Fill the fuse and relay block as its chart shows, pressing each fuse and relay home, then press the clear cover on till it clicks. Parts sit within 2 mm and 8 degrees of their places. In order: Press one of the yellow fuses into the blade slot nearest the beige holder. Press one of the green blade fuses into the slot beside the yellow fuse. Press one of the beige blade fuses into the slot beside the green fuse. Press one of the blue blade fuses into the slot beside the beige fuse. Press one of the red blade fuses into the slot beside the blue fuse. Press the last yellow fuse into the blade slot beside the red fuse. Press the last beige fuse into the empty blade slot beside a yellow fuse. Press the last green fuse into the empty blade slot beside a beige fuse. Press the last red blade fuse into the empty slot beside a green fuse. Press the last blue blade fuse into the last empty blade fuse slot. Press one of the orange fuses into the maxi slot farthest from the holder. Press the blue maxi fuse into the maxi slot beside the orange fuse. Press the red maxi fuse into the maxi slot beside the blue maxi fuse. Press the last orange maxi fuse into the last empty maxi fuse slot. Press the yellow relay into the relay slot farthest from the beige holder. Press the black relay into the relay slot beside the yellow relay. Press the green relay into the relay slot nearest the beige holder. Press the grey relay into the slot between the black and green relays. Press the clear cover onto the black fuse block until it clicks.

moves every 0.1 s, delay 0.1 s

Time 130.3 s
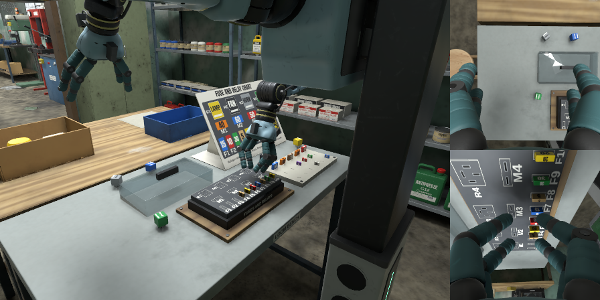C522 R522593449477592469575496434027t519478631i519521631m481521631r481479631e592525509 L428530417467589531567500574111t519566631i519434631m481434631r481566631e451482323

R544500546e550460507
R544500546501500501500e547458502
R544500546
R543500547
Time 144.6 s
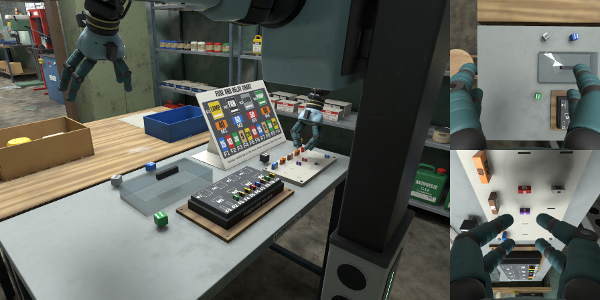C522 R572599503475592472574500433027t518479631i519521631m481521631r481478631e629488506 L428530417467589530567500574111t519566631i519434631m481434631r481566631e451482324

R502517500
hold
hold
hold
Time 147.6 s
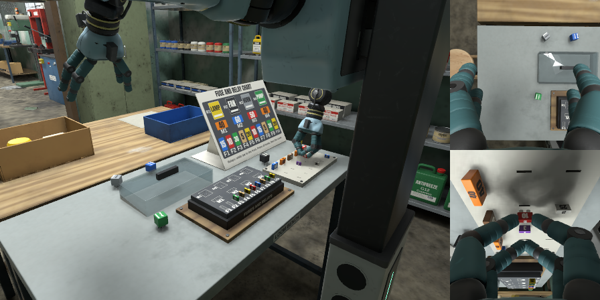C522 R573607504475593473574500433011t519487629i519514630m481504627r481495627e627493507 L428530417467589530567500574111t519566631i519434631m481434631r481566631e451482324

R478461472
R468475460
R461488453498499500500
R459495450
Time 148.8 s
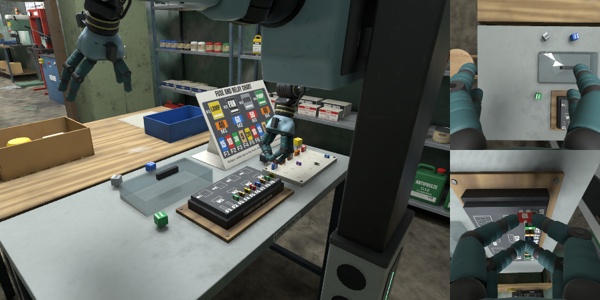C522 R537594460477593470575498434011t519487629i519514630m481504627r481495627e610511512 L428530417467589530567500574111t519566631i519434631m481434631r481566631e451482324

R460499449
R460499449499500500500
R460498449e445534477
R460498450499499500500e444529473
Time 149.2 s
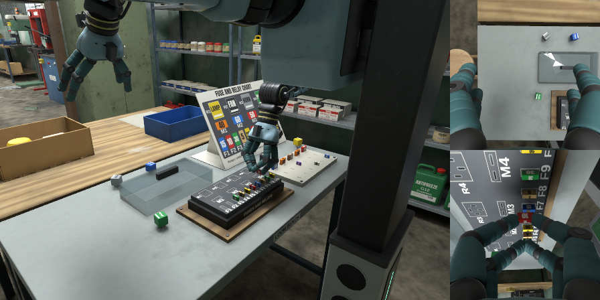C522 R520594440478593470575496434011t519487629i519514630m481504627r481495627e591526508 L428530417467589530567500574111t519566631i519434631m481434631r481566631e451482324

R460499450e446524469
R462500452e450520466
R468502459
R476506468t500532479i501452456
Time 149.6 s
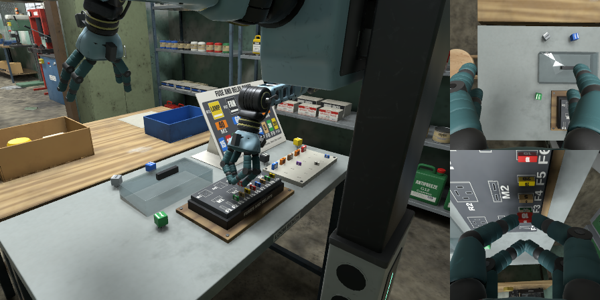C522 R505594423479593469575496435011t519487629i519514630m481504627r481495627e571536497 L428530417467589530567500574111t519566631i519434631m481434631r481566631e451482324

R486512481
R494516490
R499514498
hold
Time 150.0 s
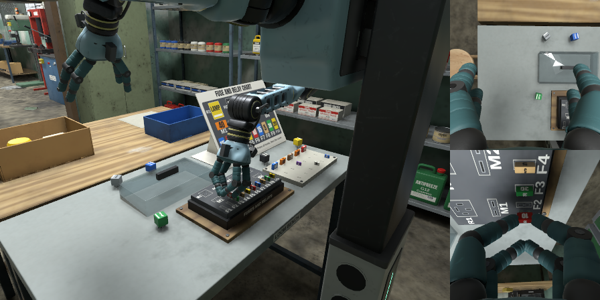C522 R500598416478593469575496434011t518487629i519514630m481504627r481495627e564539489 L428530416467589530567500574111t519566631i519434631m481434631r481566631e451482324

hold
R501500500
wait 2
R502501500
R502502500
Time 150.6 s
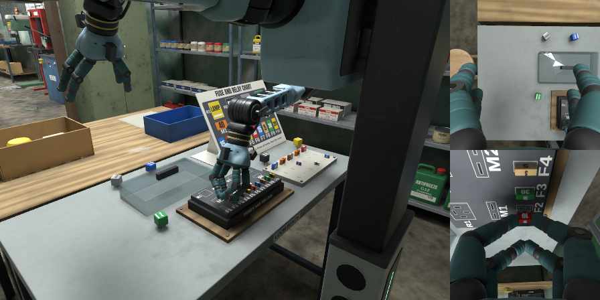C522 R500599416478592469575496434011t518487629i519514630m481504627r481495627e564540488 L428530416467589531567500574111t519566631i519434631m481434631r481566631e451482324

R501503499
R500503499
R500504499
R501504500
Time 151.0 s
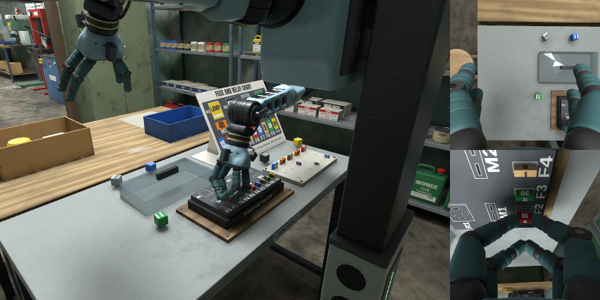C522 R499600415478592469575496434011t518487629i519514630m481504627r481495627e564540488 L428530417467589530567500574111t519566631i519434631m481434631r481566631e451482324

R502505500
hold
R502504501i501453455
hold
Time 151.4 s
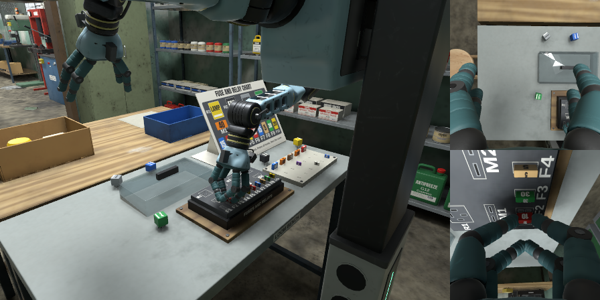C522 R499601415478592469575496434011t518487629i519514630m481504627r481495627e564540488 L428530416467589531567500574111t519566631i519434631m481434631r481566631e451482324

hold
R502506501
R502507501t500525486i501459469m500468473r500532473
R502505501t500509496i500484493m500487493r500513493
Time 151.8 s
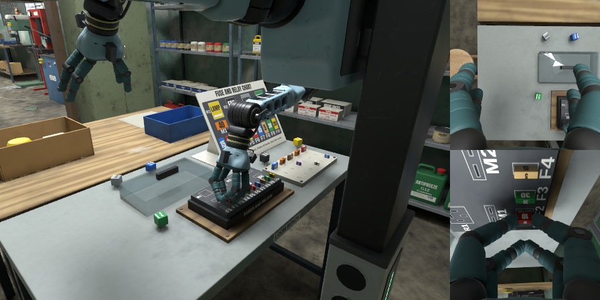C522 R499602415478592469575496434011t518487629i519514630m481504627r481495627e564540488 L428530416467589531567500574111t519566631i519434631m481434631r481566631e451482324

R502502501t500499500i500501500m500501500r500499500
Rt500497500i500503500m500503500r500497500
R502498500t500496500i500504500m500504500r500496500
R501493500
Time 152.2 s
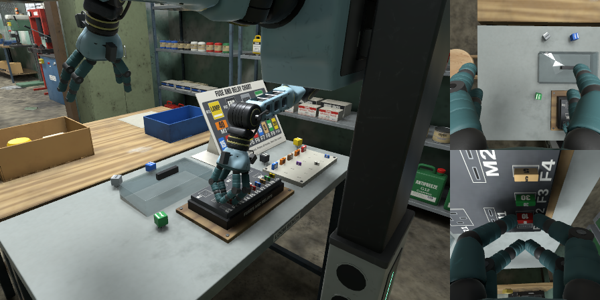C522 R499602416478593469575496434016t518484629i519517630m481507628r481493628e564541488 L428530417467589530567500574111t519566631i519434631m481434631r481566631e451482324

R501487501
R498486504t500499501m500508502r500492502
R495489506t500499502i500502501m500510503r500490503
R491494508t500498502m500510503r500490503
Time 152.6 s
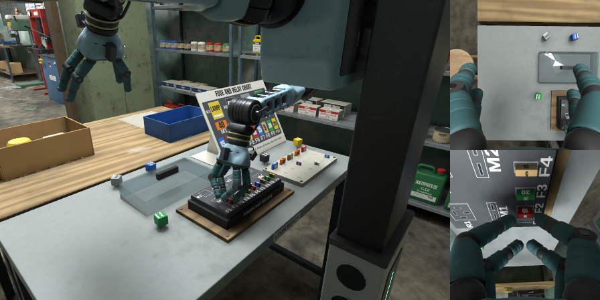C522 R499599416478592469575496434022t518481629i519519630m481510628r481489628e564540489 L428530416467589531567500574111t519566631i519434631m481434631r481566631e451482324

R491499508m500507502
R493504506r500496501
R497508504t500499500i500501500
R500509502500500500500m500502500
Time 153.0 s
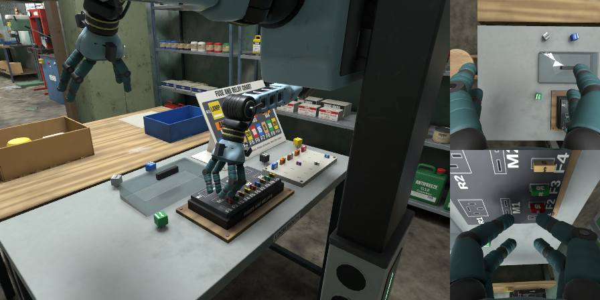C522 R496598418478592469575496434025t518480631i519521631m481519631r481480631e562539489 L428530417467589531567500574111t519566631i519434631m481434631r481566631e451482324

R502509501
Rm500501500
R501505501
R502494503i500502502
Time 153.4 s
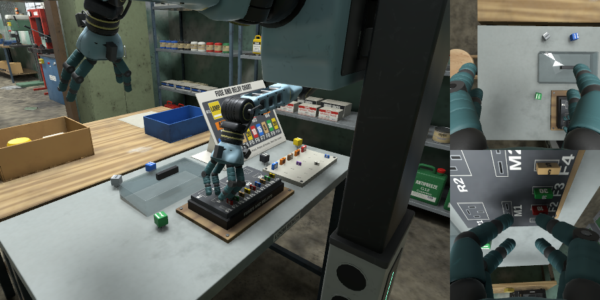C522 R496600419479592468575495435025t518479631i519520629m481522631r481479631e562539489 L428530416467589531567500574111t519566631i519434631m481434631r481566631e451482324

R506482507i500503503
R520479518e517490523
R535484530i500500501
R545492539i500499499
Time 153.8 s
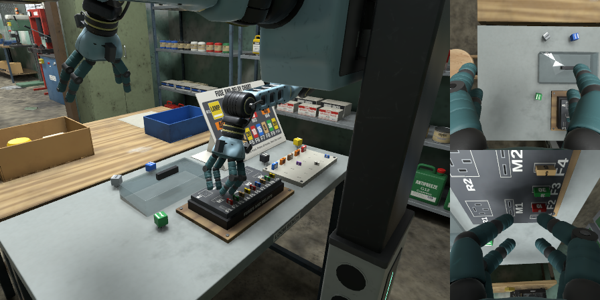C522 R498595421478593469575496434028t518479631i519522632m481522631r481479631e564538492 L427530417467589531567500574111t519566631i519434631m481434631r481566631e451482324

R548497542i500499499
R549499543500500500500
R549500543
R549500543501500500500e555466523
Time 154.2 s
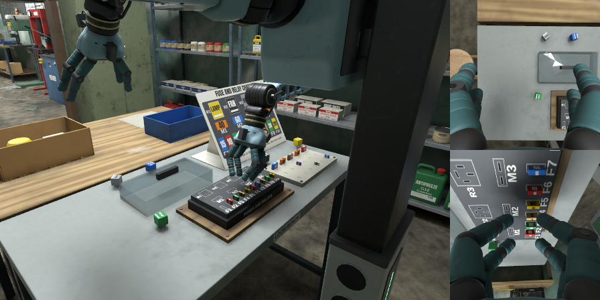C522 R514593436477592469575496434027t518479631i519522631m481522631r481479631e582531504 L428530417467589531567500574111t519566631i519434631m481434631r481566631e451482324

R548500543e554462519
R548500543e553458514
R549501543500500500500e553456508
R549500543
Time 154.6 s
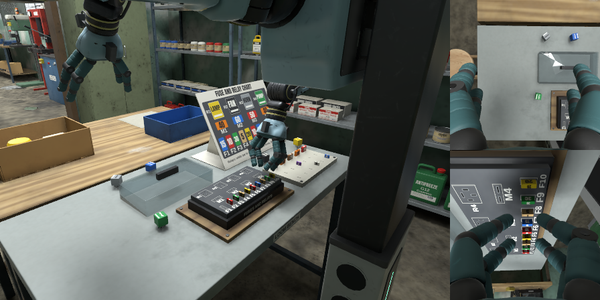C522 R530593451477592470575497434027t518479631i519522631m481522631r481479631e602519511 L428530417467589531567500574111t519566631i519434631m481434631r481566631e451482323

R548500543501501500500
R548500542
R547501542
R548500543501500501500
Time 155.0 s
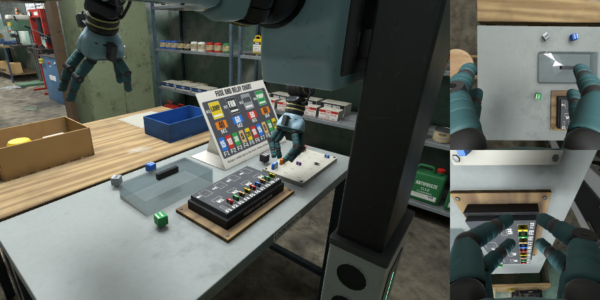C522 R547593467476593470575498434027t518479631i519522631m481522631r481479631e619502510 L428530417467589531567500574111t519566631i519434631m481434631r481566631e451482324

R547500543
R548500543
R547500543
R547500543501500500500
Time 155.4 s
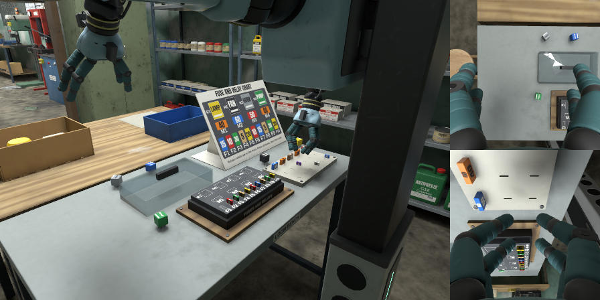C522 R564594482475592471575499433027t518479631i519522631m481522631r481479631e630487505 L428530417467589531567500574111t519566631i519434631m481434631r481566631e451482324

R547500543
R548500543e511485487
R547501542500500501500
R543506538
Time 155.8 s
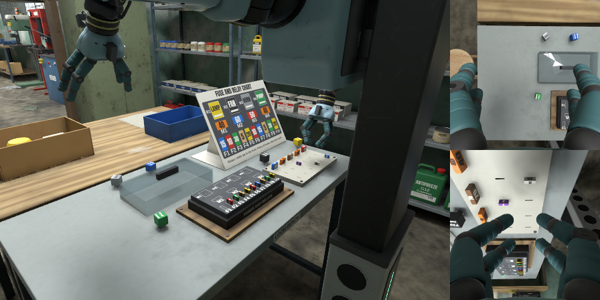C522 R581594498475593472574499433027t518479631i519522631m481522631r481479631e635479500 L428530417467589530567500574111t519566631i519434631m481434631r481566631e451482324

R537513532
R527521523501500500500
R518527515
R510529508
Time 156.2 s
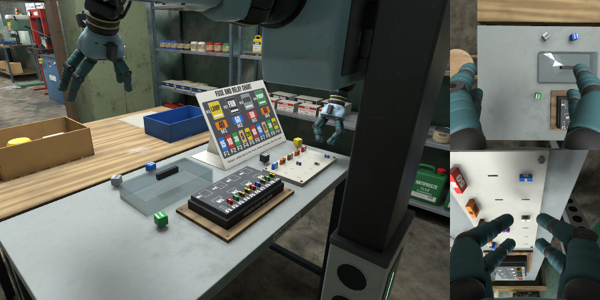C522 R595598510474592471574500433027t518479631i519522631m481522631r481479631e635480500 L428530417467589530567500574111t519566631i519434631m481434631r481566631e451482324

R505527503
R502518500
hold
hold
